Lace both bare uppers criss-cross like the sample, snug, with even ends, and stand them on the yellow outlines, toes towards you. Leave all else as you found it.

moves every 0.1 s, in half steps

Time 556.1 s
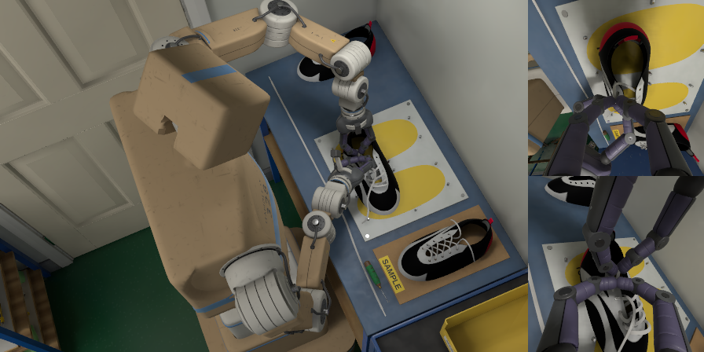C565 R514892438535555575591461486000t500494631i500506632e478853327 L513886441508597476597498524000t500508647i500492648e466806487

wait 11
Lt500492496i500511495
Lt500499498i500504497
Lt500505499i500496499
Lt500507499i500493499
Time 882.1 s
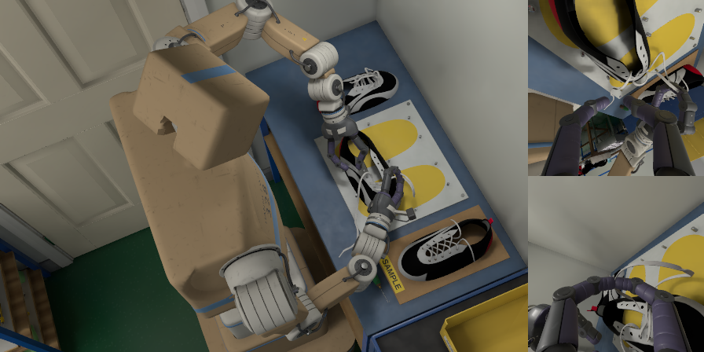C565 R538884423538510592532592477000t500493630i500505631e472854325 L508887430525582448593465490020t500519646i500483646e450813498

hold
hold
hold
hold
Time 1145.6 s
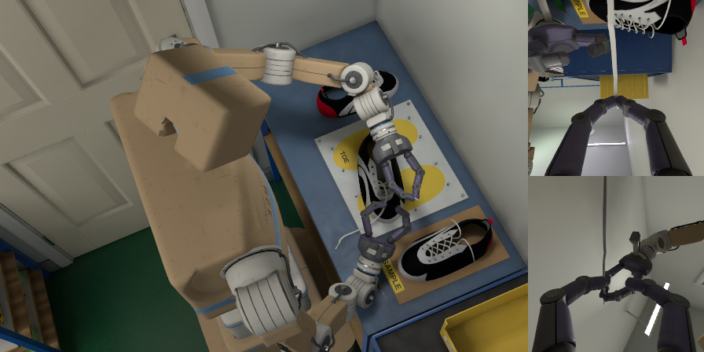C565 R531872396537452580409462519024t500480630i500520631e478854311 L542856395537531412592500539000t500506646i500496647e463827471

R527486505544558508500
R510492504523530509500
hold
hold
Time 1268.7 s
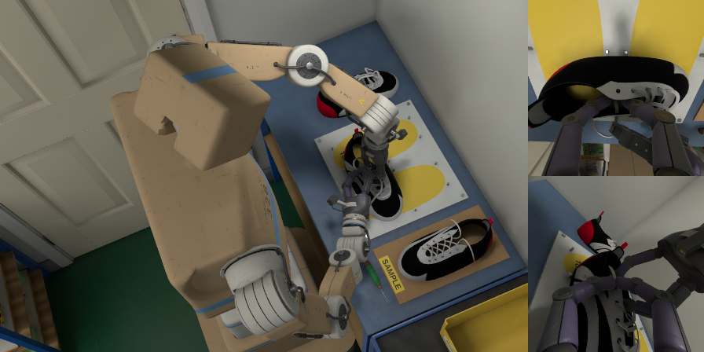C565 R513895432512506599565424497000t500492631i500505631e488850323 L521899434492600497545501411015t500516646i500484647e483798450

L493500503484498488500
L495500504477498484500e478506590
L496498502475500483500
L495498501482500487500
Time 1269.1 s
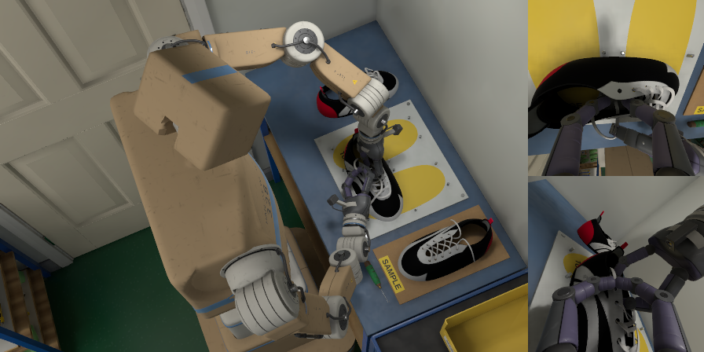C565 R513895432512506599565424497000t500492631i500505631e488851323 L521900434502599484545485412016t500516646i500484647e479799466

L496496500488500493500
R499498497
L498498499498500499500
L498498499
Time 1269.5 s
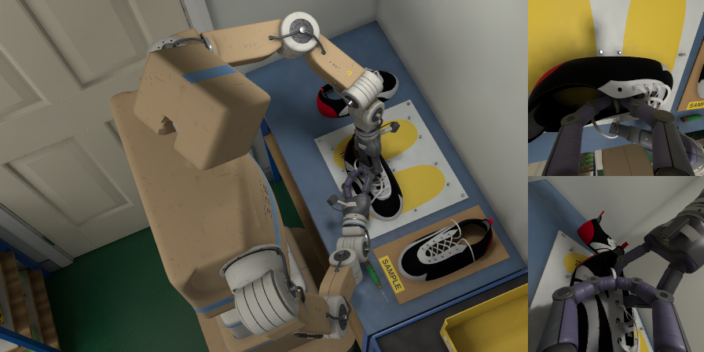C565 R513896432512506599565424497000t500492631i500505631e488851323 L521900434505598479545479413016t500516646i500484647e477799471

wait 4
L498498499
hold
hold
hold
Lt500495500i500505500
hold
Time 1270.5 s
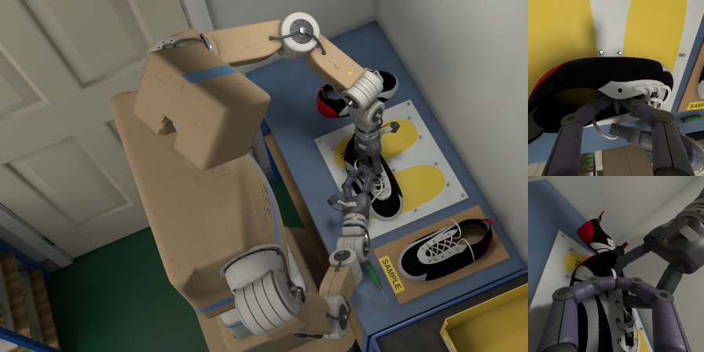C565 R513896432512506599565424497000t500492631i500505631e488851323 L521900434505598479545479413014t500516646i500485647e477799471

Lt500495500i500506500
Lt500495500i500506500
Lt500495500i500506500
Lt500495500i500506500
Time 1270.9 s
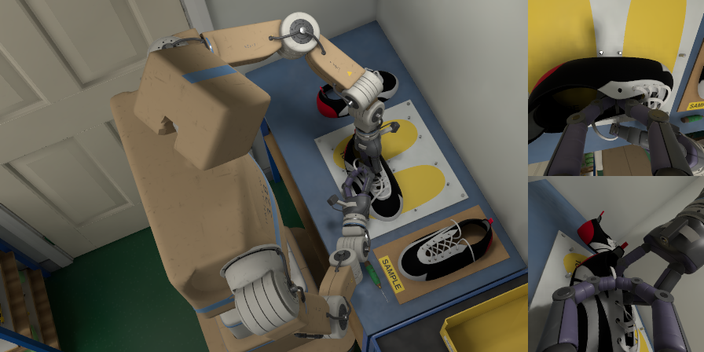C565 R513896432512506599565424497000t500492631i500505631e488851323 L521900434505598479545479413001t500509646i500492647e477799471

Lt500495500i500506499
Lt500494500i500507499
Lt500497499i500505498
Lt500489495i500517492
Lt500480489i500529483
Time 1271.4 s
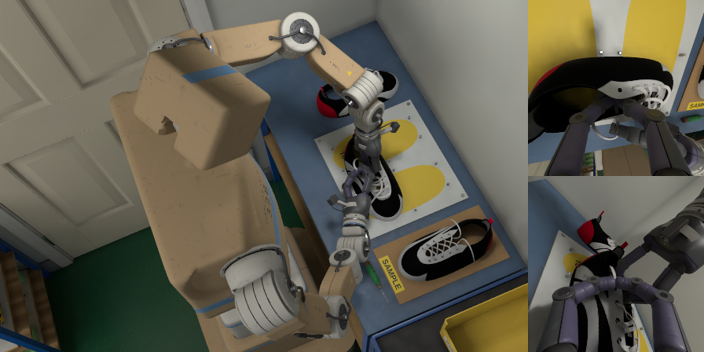C565 R513896432512506599565424497000t500492631i500505632e488851323 L521900434505598479545479413000t500508647i500492648e477799471

Lt500475486i500536477
hold
hold
Li500532479
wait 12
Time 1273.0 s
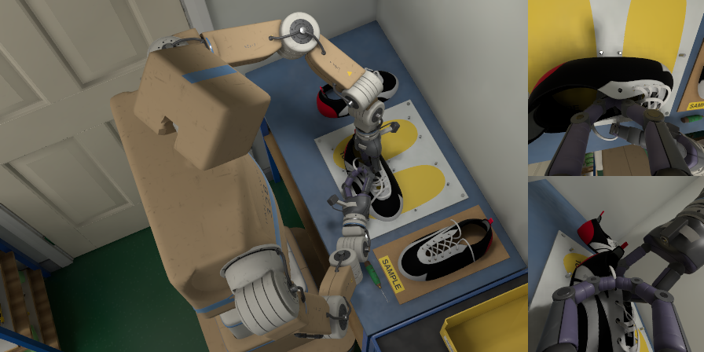C565 R513896432512506599565424497000t500493631i500505632e488851323 L521900434505598479545479413000t500504646i500495648e477799471

L500498500
hold
L500498500
hold
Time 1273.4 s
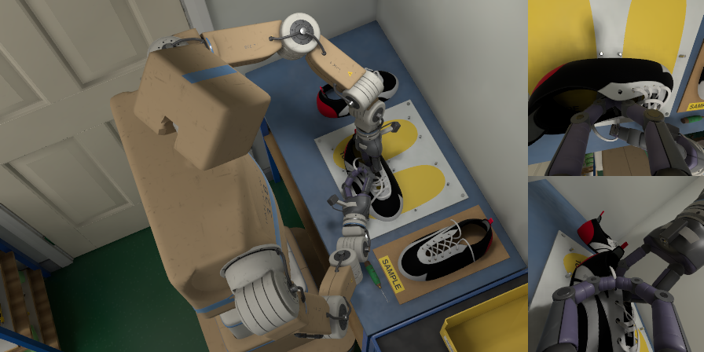C565 R513896432512506599565424497000t500493631i500505632e488851323 L521900434505598479545479413000t500504646i500495648e478799470

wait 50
Lt500483490i500529482
Lt500495496i500513492
Lt500508500i500495498
Lt500511500i500489499
hold
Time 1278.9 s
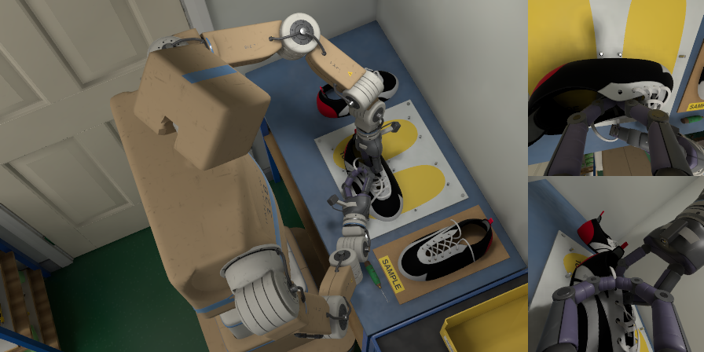C565 R513896432512506599565424497000t500493631i500505632e488851323 L521900434505598479545479413003t500511646i500492646e478799470

hold
hold
hold
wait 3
L497496498
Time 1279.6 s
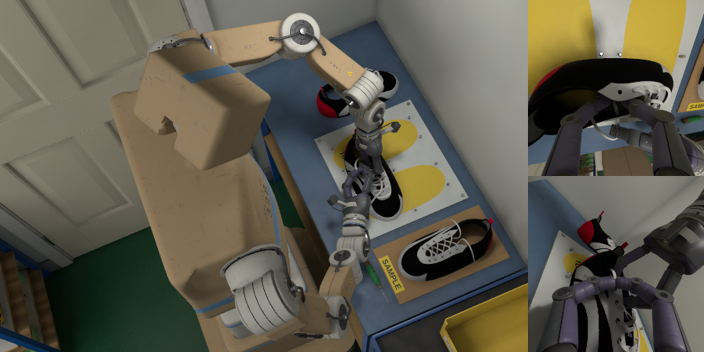C565 R513896432512506599565424497000t500493631i500505632e488851323 L521900434505598479545479413015t500516646i500484646e478799470

L495496497
hold
hold
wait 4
L497498498509500505500
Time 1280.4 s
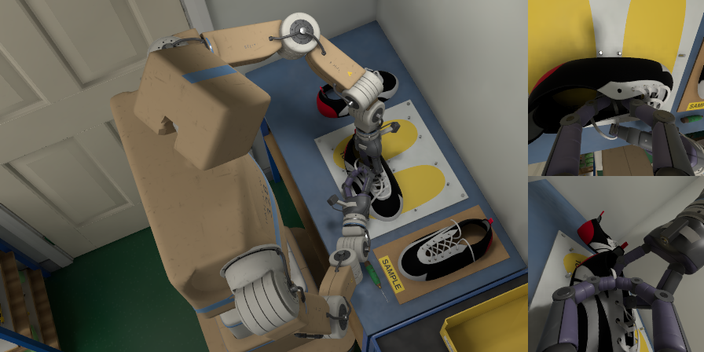C565 R513896432512506599565424497000t500493631i500505632e488851323 L521900434505598479545479413016t500516646i500484646e478799470

L497500498520500510500
L499500497525502513500
L498500499525502513500
L498498499518500509500
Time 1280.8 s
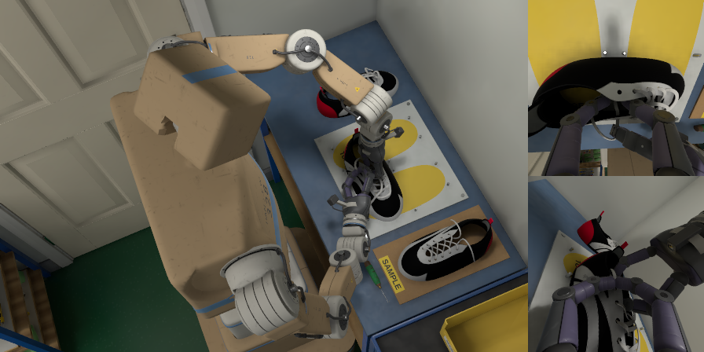C565 R513896432512506599565424497000t500493631i500505632e488851323 L521901434497600493545495411016t500516646i500484646e481799457

L497496498510500504500
hold
hold
hold
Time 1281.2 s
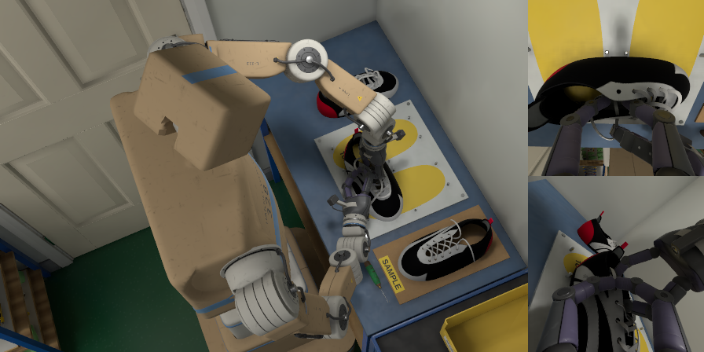C565 R513896432512506599565424497000t500493631i500505632e488851323 L521900434496600498545500411016t500516646i500484646e482799453

hold
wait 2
L495496501
hold
hold
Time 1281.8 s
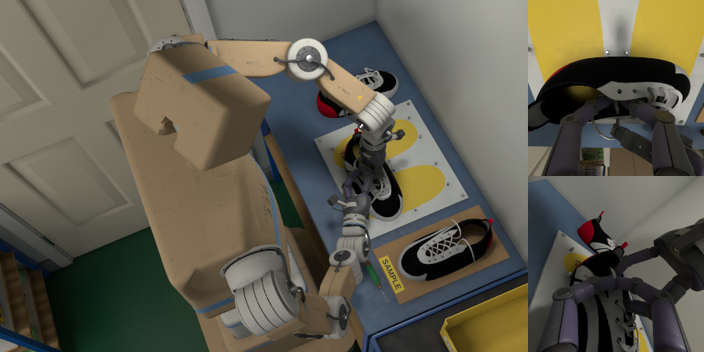C565 R513896432512506599565424497000t500493631i500505632e488851323 L521900434496600498545500411016t500516646i500484646e482799454

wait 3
Lt500495500i500504500
hold
Li500504500
Lt500495500i500505500
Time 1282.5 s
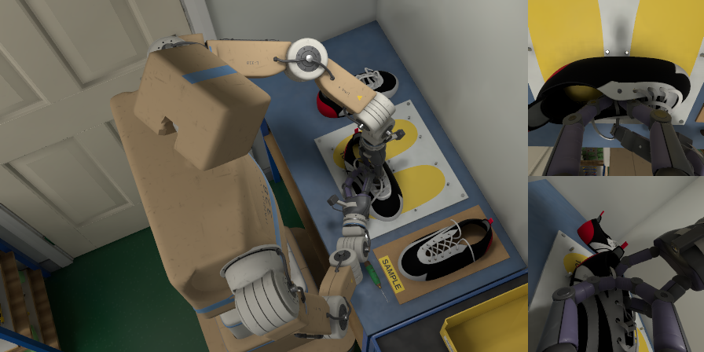C565 R513896432512506599565424497000t500493631i500505632e488851323 L521900434496600498545500411008t500512646i500487646e482799454

hold
Lt500495500i500505500
Lt500495500i500505500
Lt500495500i500505500
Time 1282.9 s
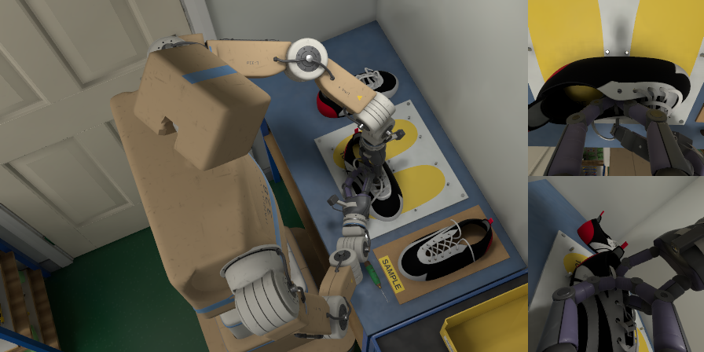C565 R513896432512506599565424497000t500493631i500505632e488851323 L520900434496600498545500411000t500507646i500491647e482799454

Lt500494500i500506500
Lt500494499i500507499
Lt500493497i500509496
Lt500484492i500522489
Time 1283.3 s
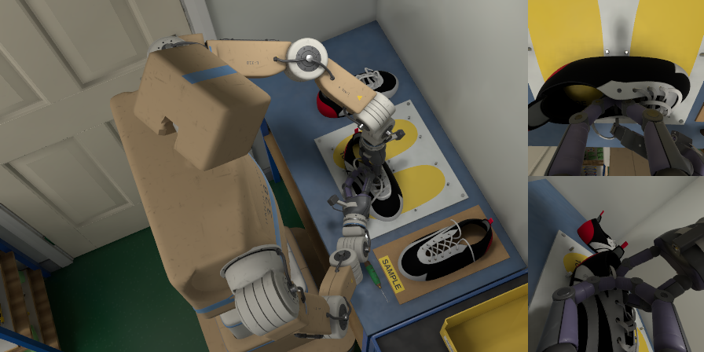C565 R514896432512506599565424497000t500493631i500505632e488851323 L520900434496600498545500411000t500506648i500492648e482799454

Lt500477487i500532481
L496498500t500476486i500534479
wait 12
L497498501
L499500502
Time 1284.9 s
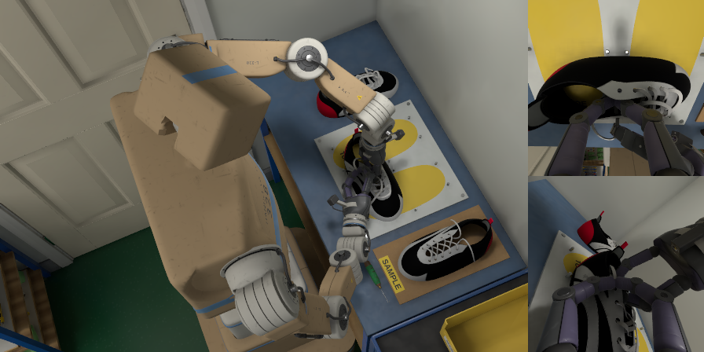C565 R513896432512506599565424497000t500493631i500505632e488851323 L520900434496600498545500411000t500504647i500493647e482799454

hold
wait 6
Rt500506496i500491494
Rt500500498i500499497
Rt500494499i500507499
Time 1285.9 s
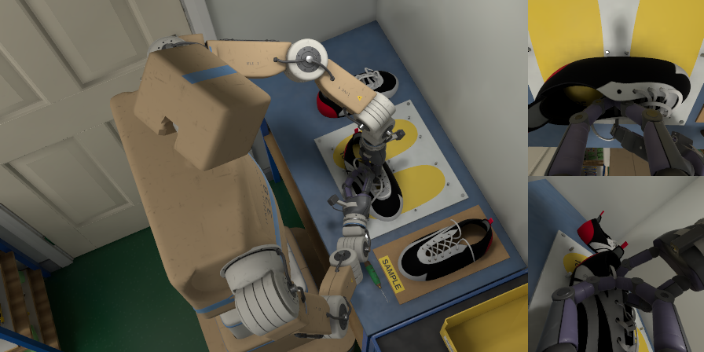C565 R513896432512506599565424497000t500491631i500506631e488851323 L521901434496600498545500411000t500504647i500493647e482799454

Rt500492499i500510499
Rt500493500i500510500
Ri500506500
Rt500499500i500502500
hold
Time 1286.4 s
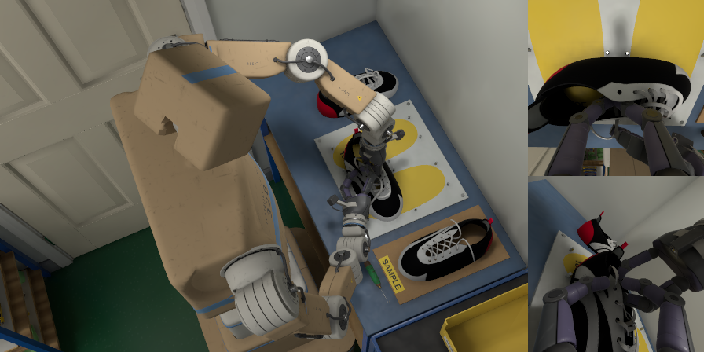C565 R513896432512506599565424497015t500484630i500515631e488851323 L521901434496600498545500411000t500504647i500493647e482799454

hold
R498496496
R496496491
R495494481
R492492471500502504500
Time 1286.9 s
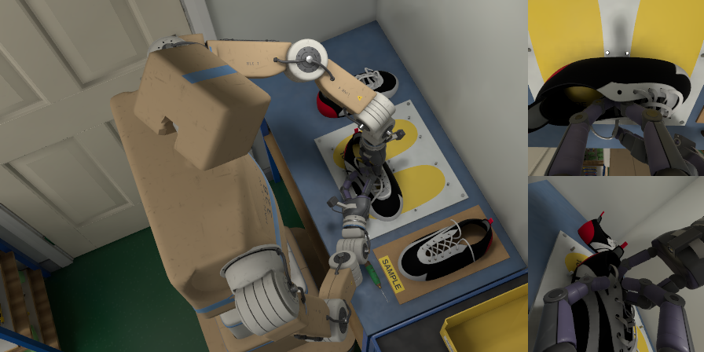C565 R513895430512506599565424497015t500484630i500515631e488851320 L521901434496600498545500411000t500504647i500493647e482799454

R492488463500506516500e497502451
R496484457498514534500
R501482456495522551500
R513482459494526560500t500490500i500510500
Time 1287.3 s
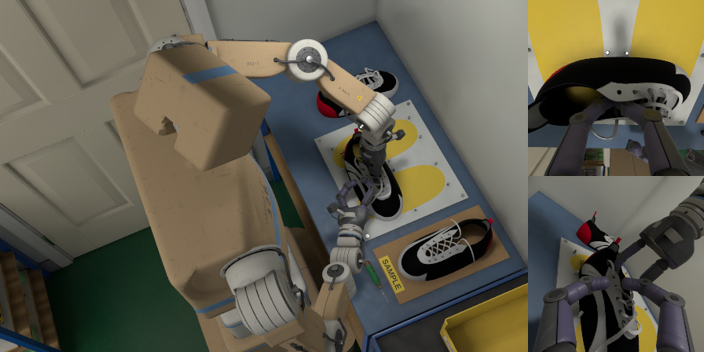C565 R513893422519512597580440492015t500484630i500515631e484852308 L521901434496600498545500411000t500504647i500493647e482799454

R529482464496528561500
R543484468496528561500
R550490472495526558500
R551500477494524555500
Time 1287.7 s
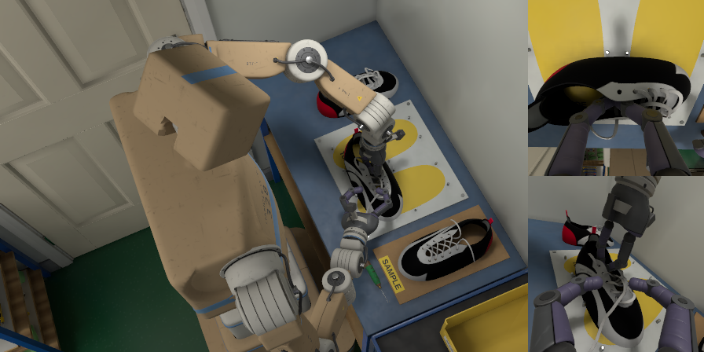C565 R521891414530525592594478476034t500474630i500525631e481852301 L521901434496600498545500411000t500504647i500493647e482799453

R549510481494524555500
R547522484495522553500e522496511
R545534488496522549500e526496518
R539538493495518539500
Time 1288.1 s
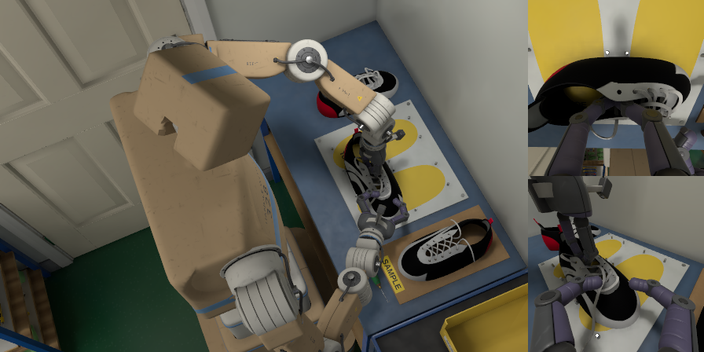C565 R532896410532540586591513460035t500474630i500525631e484851302 L521901434496600498545500411000t500504647i500493647e482799453

R528536501496512526500
R516530508498506515500
R504520512499502506500
R499512513
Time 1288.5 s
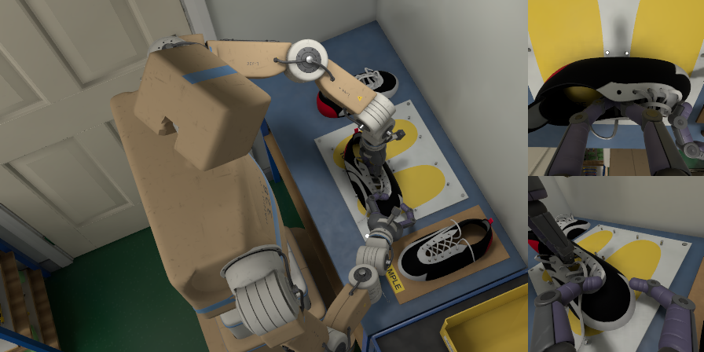C565 R536903411531545584586524455035t500474630i500525631e486851307 L521901434496600498545500411000t500504647i500493647e482799453

hold
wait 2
Rt500501500
hold
R496498502
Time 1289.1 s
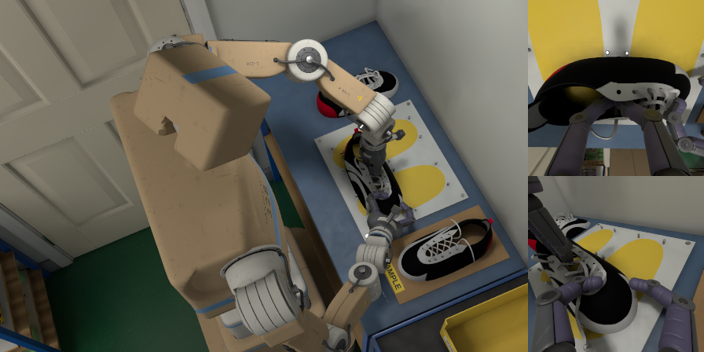C565 R536904412531545584586524455034t500475630i500525631e487851309 L521901434496600498545500411000t500504647i500493647e482799453

hold
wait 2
R499498502
R499502502
R497502501t500499500
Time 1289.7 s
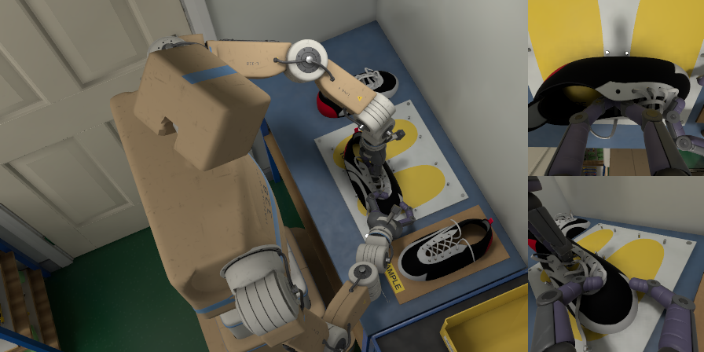C565 R536904413531545584586525455034t500475630i500525631e487851309 L521901434496600498545500411000t500504647i500493647e482799453

R497502501
hold
R497502501t500500501
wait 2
L500492500501498503500
R497504501 L500486500502494504500
